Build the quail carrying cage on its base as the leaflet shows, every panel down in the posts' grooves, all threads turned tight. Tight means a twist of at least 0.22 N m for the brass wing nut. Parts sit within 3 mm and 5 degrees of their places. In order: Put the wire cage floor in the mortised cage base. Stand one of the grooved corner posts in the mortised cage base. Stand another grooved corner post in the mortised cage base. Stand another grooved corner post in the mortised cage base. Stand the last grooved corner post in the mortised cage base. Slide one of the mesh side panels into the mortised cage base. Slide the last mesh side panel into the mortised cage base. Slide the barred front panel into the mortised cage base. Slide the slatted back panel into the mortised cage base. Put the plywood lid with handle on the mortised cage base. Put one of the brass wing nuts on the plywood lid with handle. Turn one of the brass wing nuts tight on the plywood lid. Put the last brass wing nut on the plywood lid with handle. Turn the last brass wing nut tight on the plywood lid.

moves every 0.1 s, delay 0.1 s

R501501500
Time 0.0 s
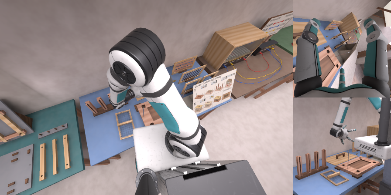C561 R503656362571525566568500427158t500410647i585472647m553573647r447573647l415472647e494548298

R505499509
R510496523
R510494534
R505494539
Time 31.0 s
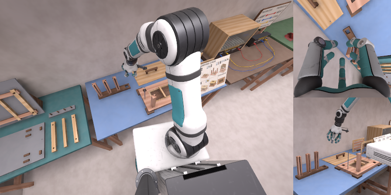C561 R466665399483593532409498458048t500468646i530490647m519526646r482526646l470490646e517542308

R457516512490501497500
R460516507488501495500
R462515504487500494500
R465515502488500493500
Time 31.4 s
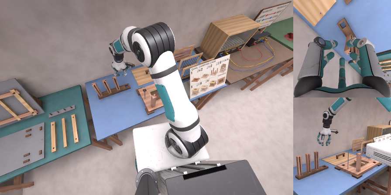C561 R449671404489598519409497460048t500468646i530490647m519526646r482526646l470490646e504556321

R468514499491500494500
R471513498493500495500
R479510498495500497500
R486507498497499499500
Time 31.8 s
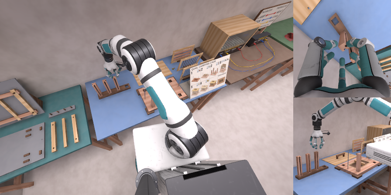C561 R433678403499600502408500460048t500468646i530490647m519526646r482526646l470490646e492573329

R494503499499500500500
R499501499500500500500
hold
R501500499
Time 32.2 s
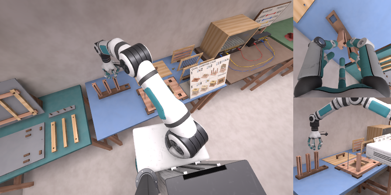C561 R430679403500600500408500460048t500468646i530490647m519526646r482526646l470490646e489578330

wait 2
R502514499t500497500i503499500m502502500r498503500l497499500
R502528499
R502531499m502502500
R501526499
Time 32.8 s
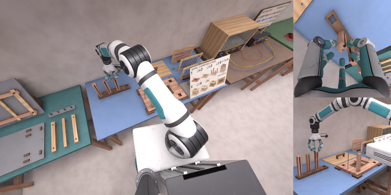C561 R430686403500600500409500460052t500466646i532490647m520527646r481527646l468489646e489581331

R502521499
R501514499
R501507499
hold
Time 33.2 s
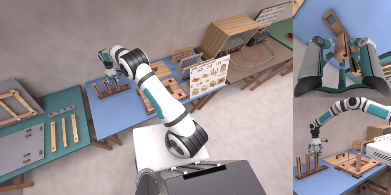C561 R430695403500600500409500460054t500465646i533489647m521528647r480528646l467489647e487585333

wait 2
Rt500503500i497501500m498497500r501498500l503501500
Rt500507500i493502500m496495500r503495500l506502500
Rt500510500i490503500m494492500r505492500l509503500
Rt500511500i489504500m493491500r506491500l511504500
